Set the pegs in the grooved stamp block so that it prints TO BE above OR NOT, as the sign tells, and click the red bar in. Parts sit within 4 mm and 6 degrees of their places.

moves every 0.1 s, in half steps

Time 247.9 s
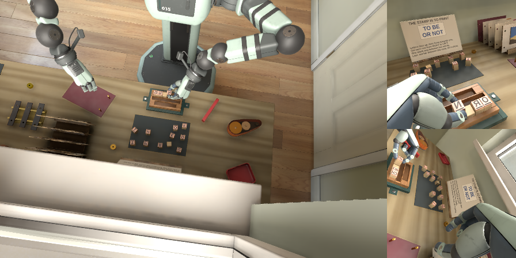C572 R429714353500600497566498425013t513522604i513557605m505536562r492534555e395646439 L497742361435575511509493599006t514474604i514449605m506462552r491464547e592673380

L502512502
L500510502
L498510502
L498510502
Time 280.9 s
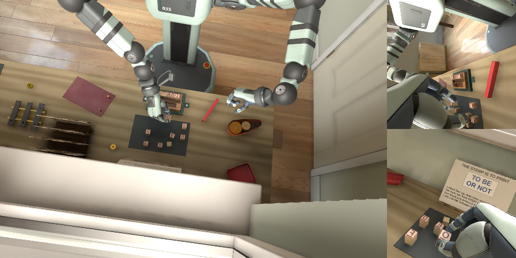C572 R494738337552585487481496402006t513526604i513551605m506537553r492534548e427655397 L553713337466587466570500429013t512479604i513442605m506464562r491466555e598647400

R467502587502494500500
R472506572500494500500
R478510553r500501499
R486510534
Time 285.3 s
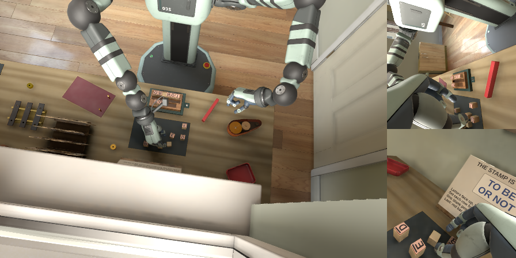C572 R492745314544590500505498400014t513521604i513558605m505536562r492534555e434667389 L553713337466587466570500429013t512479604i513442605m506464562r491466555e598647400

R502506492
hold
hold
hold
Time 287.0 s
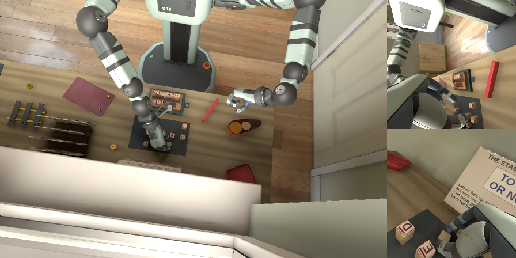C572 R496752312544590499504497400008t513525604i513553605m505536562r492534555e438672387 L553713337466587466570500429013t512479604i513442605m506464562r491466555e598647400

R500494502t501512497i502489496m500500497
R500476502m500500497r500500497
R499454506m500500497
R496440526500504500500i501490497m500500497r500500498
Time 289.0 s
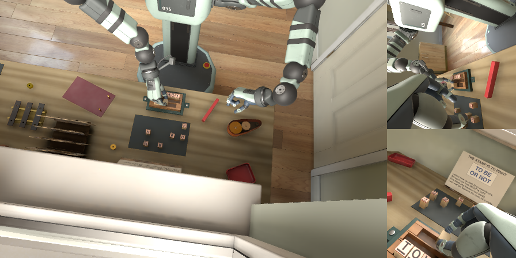C572 R492743353542590491485497401006t513526604i513552605m506538552r491536547e430651399 L553713337466587466570500429013t512479604i513442605m506464562r491466555e598647400

R500516502
R498512502
R498510502
R498510502
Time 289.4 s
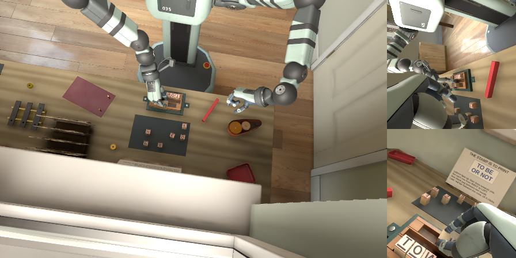C572 R492746353542590491485496401006t513526604i513552605m506538552r491536547e430653397 L553713337466587466570500429013t512479604i513442605m506464562r491466555e598647400

R497510503
R497508503
R497506503
hold
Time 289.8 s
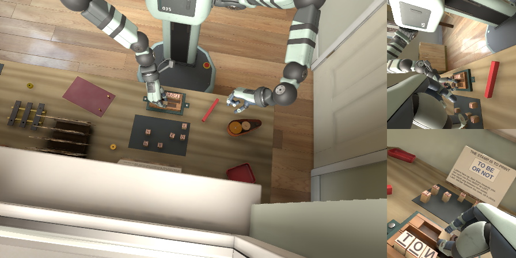C572 R492748354542590491485496401006t513526604i513552605m506538552r491536547e430655396 L553713337466587466570500429013t512479604i513442605m506464562r491466555e598647400

R498500502
hold
hold
Rt500506499i501495499
Rt500501500i500499500
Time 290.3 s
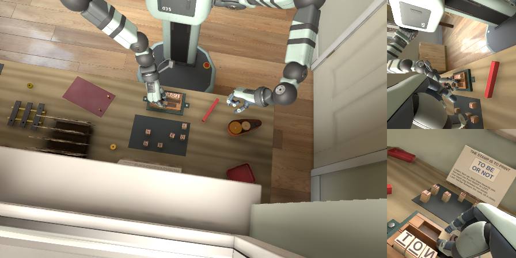C572 R492748354542590491485496401007t513526604i513552605m506538552r491536547e430655396 L553713337466587466570500429013t512479604i513442605m506464562r491466555e598647400

Rt500499500i500501500
hold
Rt500499500i500501500
Rt500499500i500501500
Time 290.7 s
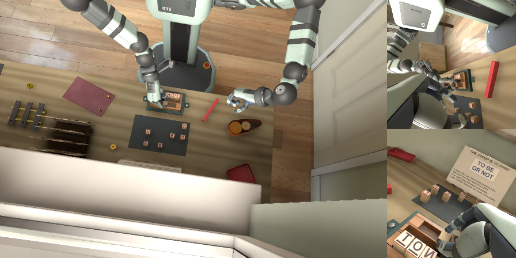C572 R492748354542590491485496401009t512524605i513554605m506538552r491536547e430655396 L553713337466587466570500429013t512479604i513442605m506464562r491466555e598647400

Rt500497500i500503500
hold
Rm500499504r500499503
Ri500501500m500499505r500499504
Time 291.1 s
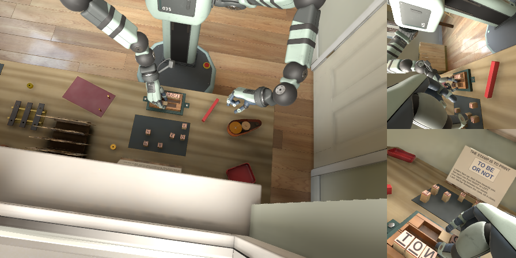C572 R492748354542590491485496401013t512522605i513557605m506537554r491535548e430655396 L553713337466587466570500429013t512479604i513442605m506464562r491466555e598647400

R500486502i500501500m500500505r500500505
R498464500m500501504r501499505
R494452482498500498500e482482519
R487454454499500496500r500499503e468496516
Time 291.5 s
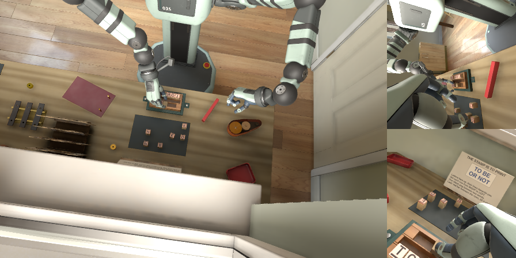C572 R492742352542590490485496401014t512522605i513557605m506538559r492534554e428651399 L553713337466587466570500429013t512479604i513442605m506464562r491466555e598647400

R481470426499500494500m500500502
R477490409500500492500r500500501
R476506405500498492500
R476512405497498493500m500499501
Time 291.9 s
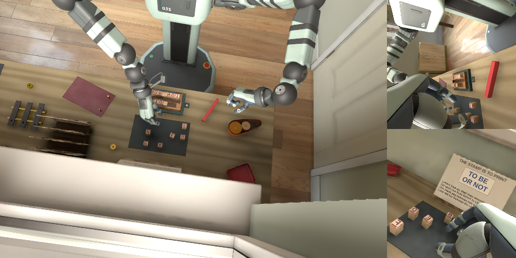C572 R487739334547588491486497401014t512522605i513558605m506538561r492534555e423657398 L553713337466588466570500429013t512479604i513442605m506464562r491466555e598647400

R479514407497500493500
R486518415499500494500
R491522428499498494500m500499501
R497522448
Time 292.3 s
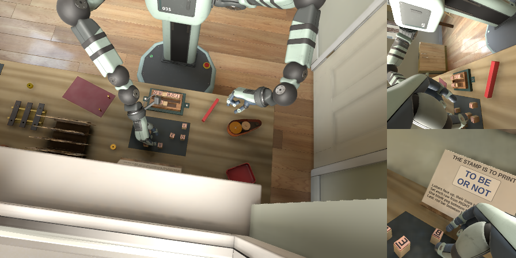C572 R484744315551586491486497401013t512522605i513557605m506537562r492534555e426666392 L553713337466587466570500429013t512479604i513442605m506464562r491466555e598647400

R500516471499500496500
R500506492
hold
hold
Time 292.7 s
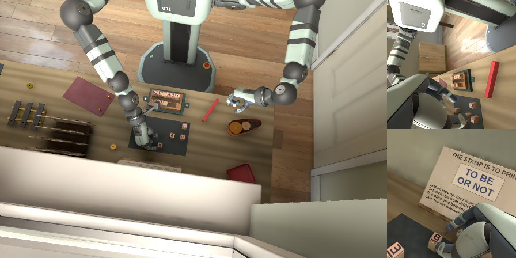C572 R484746311552585491486497401013t512522605i513557605m506536562r492534555e427669390 L553713337466587466570500429013t512479604i513442605m506464562r491466555e598647400

hold
R506510499498502500500
R515520499
R516522501
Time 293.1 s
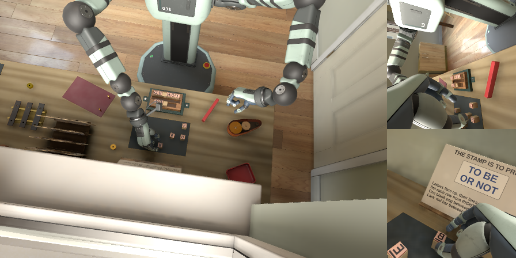C572 R487749311552585490486497401013t512522605i513557605m506536562r492534555e429671389 L553713337466587466570500429013t512479604i513442605m506464562r491466555e598647400

R510516500
R504508501
R500502502
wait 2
Rt501504500i500497500
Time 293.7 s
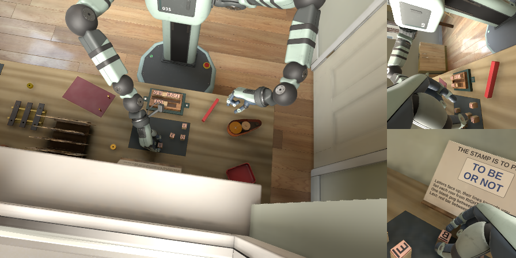C572 R488751310552585490486497401013t512522605i513557605m506536562r492534555e430673388 L553713337466587466570500429013t512479604i513442605m506464562r491466555e598647400

Rt500505500i500495500
Rt500502500i500497500
Rt500505499i500495499
Rt501509497i501491497m500500498r500500498
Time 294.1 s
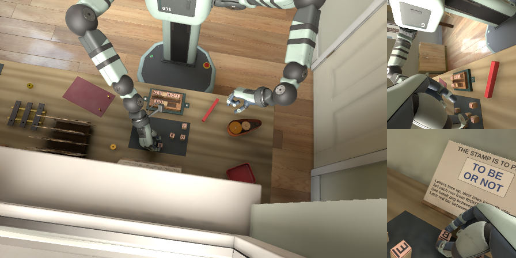C572 R488751310552585490486497401007t513526604i513553605m506536562r492534555e430673388 L553713337466587466570500429013t512479604i513442605m506464562r491466555e598647400

Rt501512496i502489496m500500497
R500486502t501511497r500500497
R499464504m500500497
R500446516r500500498
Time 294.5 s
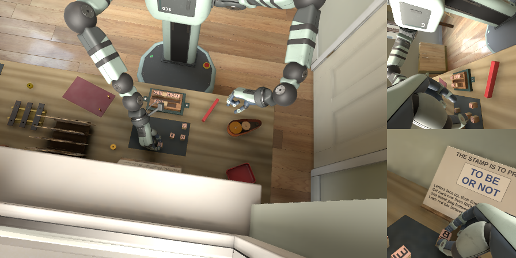C572 R488746311552585489485497401005t513527604i514552605m506536558r492534552e430670389 L553713337466587466570500429013t512479604i513442605m506464562r491466555e598647400

R506438540m500500497r500500498
R512448566e478454526
R518474588m500500497r500500498e478464524
R519494600502500500500e481472520
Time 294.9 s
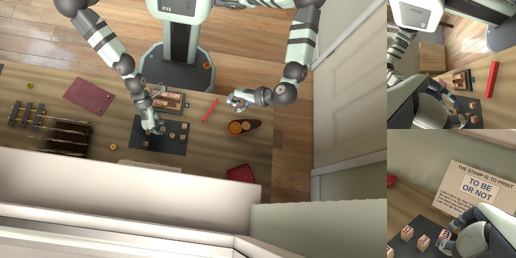C572 R490738323552585489485496401005t513527604i514552605m506536556r492534550e425661395 L553713337466587466570500429013t512479604i513442605m506464562r491466555e598647400

R521500603m500500498r500501498e488476518
R519502600
R520504596500500500500
R517506582m500501499r500501499
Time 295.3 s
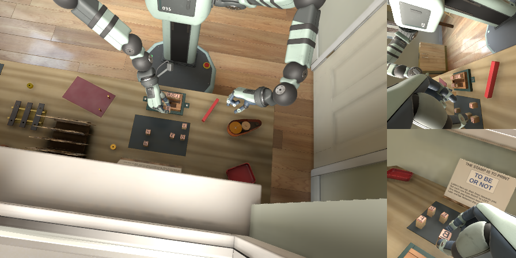C572 R495738346552585489485497401005t513527604i514552605m506536554r492535548e424655398 L553713337466587466570500429013t512479604i513442605m506464562r491466555e598647400

R511508562
R506508538
hold
R499500504
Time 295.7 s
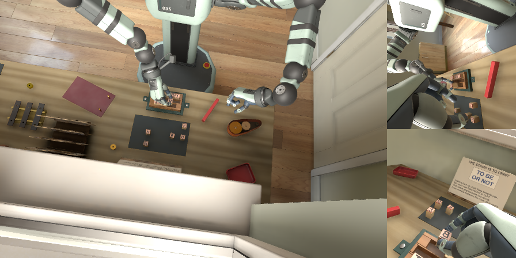C572 R497740353552585490485497401006t513527604i514552605m506537553r492536548e426654398 L553713337466587466570500429013t512479604i513442605m506464562r491466555e598647400

hold
hold
R500510502504504501500
R497520503508506502500
R497520503506504501500
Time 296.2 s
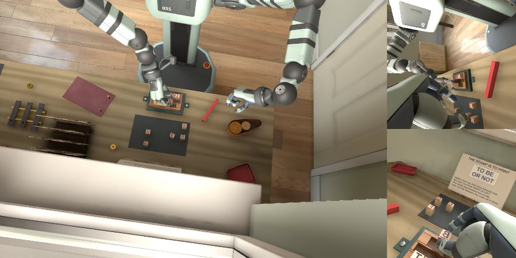C572 R497742353551585491483500401006t513527604i514552605m506537553r492536548e428654397 L553713337466587466570500429013t512479604i513442605m506464562r491466555e598647400

R498516502
R498512502
R498510502
R499510504
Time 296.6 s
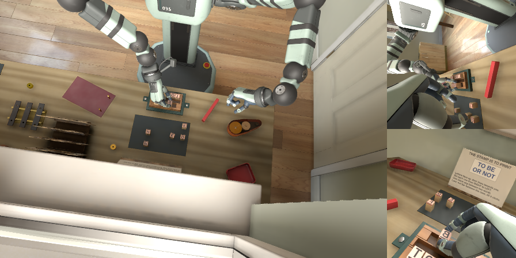C572 R496745353551586491482501402006t513527604i514552605m506537553r492536548e428656396 L553713337466587466570500429013t512479604i513442605m506464562r491466555e598647400

R499510504
R497510503
R498508502
hold
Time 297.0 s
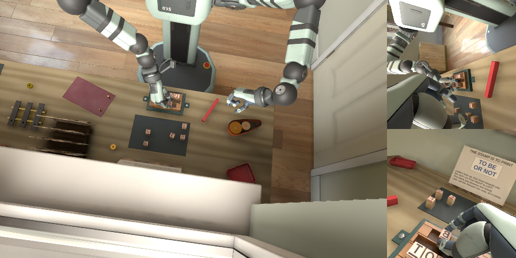C572 R496747353551586491483501402005t513527604i514553605m506537553r492536548e428658395 L553713337466587466570500429013t512479604i513442605m506464562r491466555e598647400

hold
hold
Rt501505499i500495499
Rt501500500i500499500
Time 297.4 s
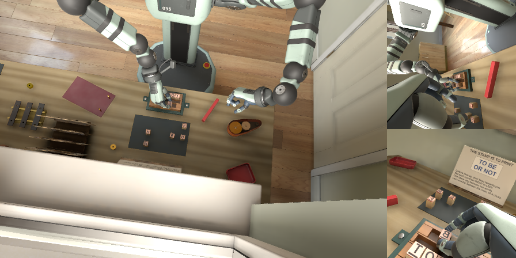C572 R496747353551586491483501402006t513527604i513553605m506537553r492536548e428658395 L553713337466587466570500429013t512479604i513442605m506464562r491466555e598647400

Rt500499500i500501500
hold
Rt500499500i500501500
Ri500501500
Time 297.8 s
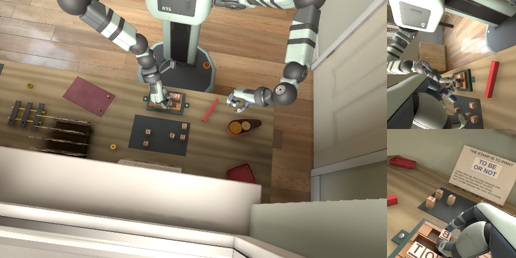C572 R496747353551586491483501402008t513525604i513554605m506537553r492536548e428658395 L553713337466587466570500429013t512479604i513442605m506464562r491466555e598647400

Rt500498500i500502500
hold
Rt500497500m500499503r500499502
Rm500500505r500499504
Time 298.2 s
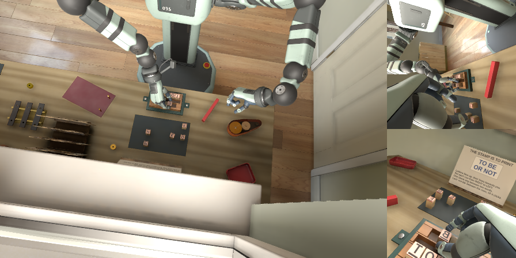C572 R496747353551586491483501402012t513523604i513556605m506537555r492535549e428658395 L553713337466587466570500429013t512479604i513442605m506464562r491466555e598647400

R498488502i499501500m500499506r500499505
R498466500500502500500t500499500m499500505r500499505
R498456483498504500500m499500502r500499504
R496460454498508500500m500500502
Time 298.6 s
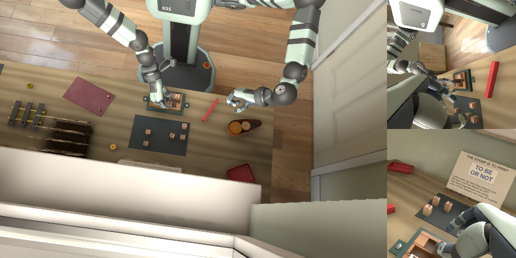C572 R496741350551585490481500402013t512521604i512557605m505536560r492534555e428654397 L553713337466587466570500429013t512479604i513442605m506464562r491466555e598647400

R493478427498512500500m500500502e506510493
R493500410496512499500
R495518411496512499500
R499522418496512499500
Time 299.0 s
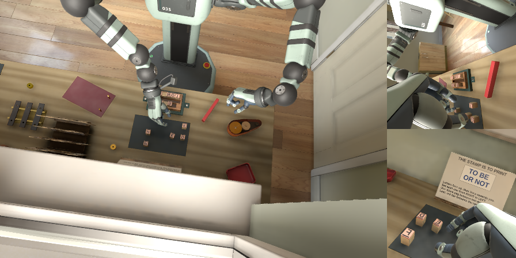C572 R495741333550585485473499404013t512521604i512557605m505536562r492533555e431658394 L553713337466588466570500429013t512479604i513442605m506464562r491466555e598648400

R502522435496510499500
R504522454498508500500
R504514472
R502506490498502500500
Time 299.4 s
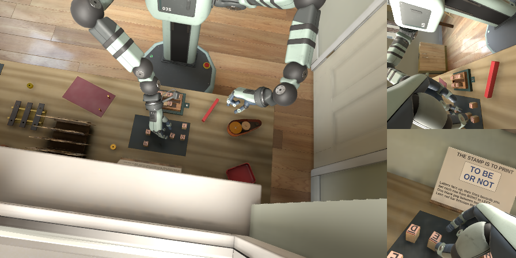C572 R496746322549585481467498406013t512521604i512557605m505536562r492533555e436664390 L553713337466587466570500429013t512479604i513442605m506464562r491466555e598647400

hold
hold
hold
R508510500500502500500
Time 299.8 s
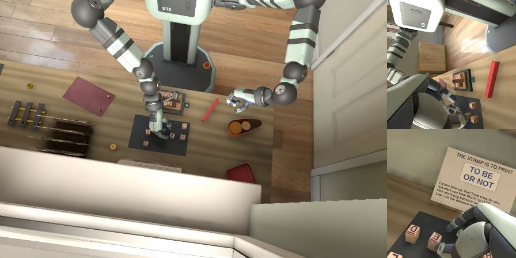C572 R496746322549585480467497406013t512521604i512557605m505536562r492533555e437664390 L553713337466587466570500429013t512479604i513442605m506464562r491466555e598647400

R517520498
R517522498
R511514498
R504508501
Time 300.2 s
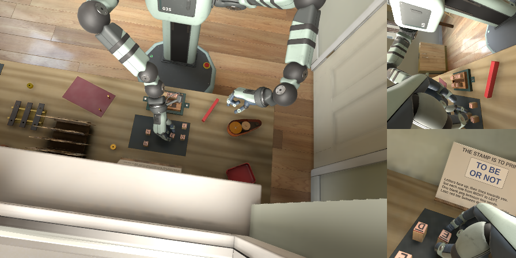C572 R500751321549585480466497406013t512521604i512557605m505536562r492533555e440667388 L553713337466587466570500429013t512479604i513442605m506464562r491466555e598647400

hold
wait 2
Rt500503500i500498500
Rt500505500i500496500
hold
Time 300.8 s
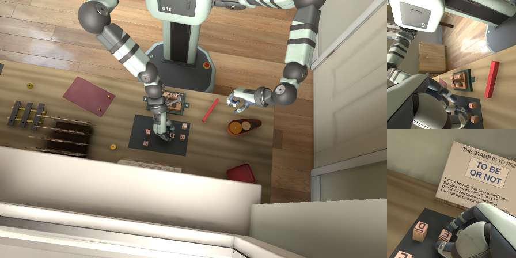C572 R499751321549585480466497406009t513525604i513555605m505536562r492533555e441668388 L553713337466587466570500429013t512479604i513442605m506464562r491466555e598647400

Rt500501500i500498500
Rt501504499i501496499
Rt501508498i501492498m500500498r500500498
Rt501511497i502490497m500500497
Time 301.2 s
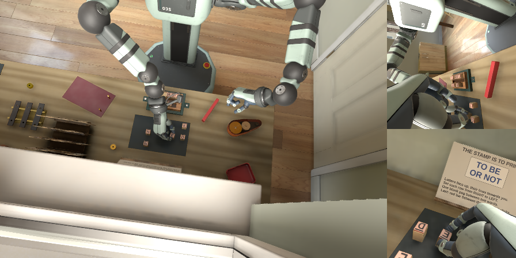C572 R499751321549585480466497406006t513526604i513553605m505536561r492533555e441668388 L553713337466587466570500429013t512479604i513442605m506464562r491466555e598647400

Rr500500497
R500486502i501491497m500500497 L499498504498492500500
R500464502r500500498 L497498503498478502500
R500446516500498500500m500500497r500500498 L497498505500466502500
